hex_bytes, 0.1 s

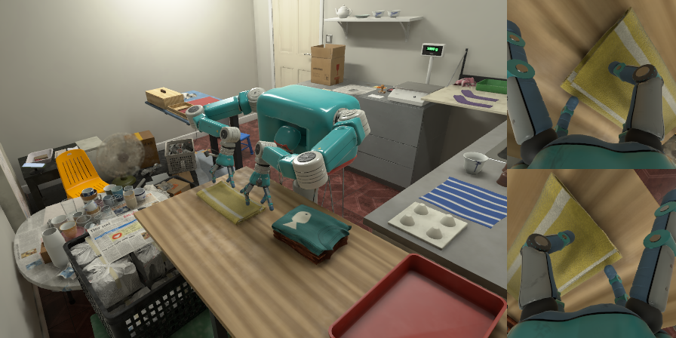R -196 716 1276, -27 94 -21, 73 34 59, 61, tips 0 -37 123, 94 0 111, 0 37 123, -91 0 113. L -43 717 1085, -25 94 -23, -73 -34 -59, 62, tips 0 38 123, 94 0 111, 0 -37 123, -92 0 112. Base. Camera 760, -3 46 89, 100 7 0

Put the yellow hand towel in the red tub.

7FF81E7EB7948017FE8388008008008008008008008008008008008008017E07E986C80080183F8007F1803800800800800800800800800800800800800
